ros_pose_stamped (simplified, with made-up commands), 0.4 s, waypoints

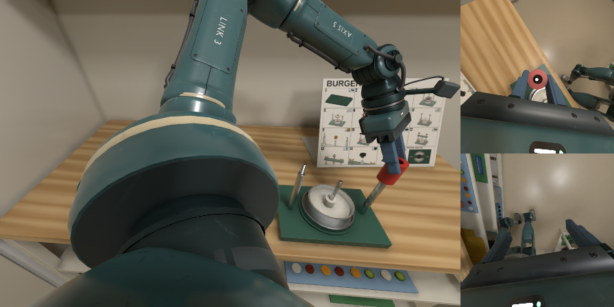R 307 -281 263, 0 0 -100, 0 -100 0, 110. L 486 266 202, 23 -51 -83, -91 -41 0, 34. Base. Head 72 39. Camera 55 81 482, 23 74 -64, 95 -30 0
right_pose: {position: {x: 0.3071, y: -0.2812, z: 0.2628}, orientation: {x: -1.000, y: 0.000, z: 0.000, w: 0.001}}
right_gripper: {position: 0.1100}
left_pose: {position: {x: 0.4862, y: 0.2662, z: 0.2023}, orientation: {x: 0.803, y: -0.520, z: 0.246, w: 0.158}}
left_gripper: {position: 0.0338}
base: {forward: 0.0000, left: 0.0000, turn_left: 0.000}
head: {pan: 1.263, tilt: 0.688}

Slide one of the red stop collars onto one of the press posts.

right_pose: {position: {x: 0.3070, y: -0.2813, z: 0.2630}, orientation: {x: -1.000, y: 0.000, z: 0.000, w: 0.000}}
left_pose: {position: {x: 0.4855, y: 0.2658, z: 0.1271}, orientation: {x: 0.803, y: -0.520, z: 0.246, w: 0.158}}
left_gripper: {position: 0.0002}
